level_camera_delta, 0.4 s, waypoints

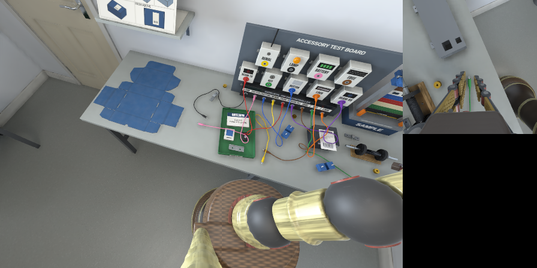R 853 826 106, 14 98 -12, -65 0 -76, 22. Base. Camera 911, 0 90 43, 100 0 0

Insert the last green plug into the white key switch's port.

R477542523500499500500
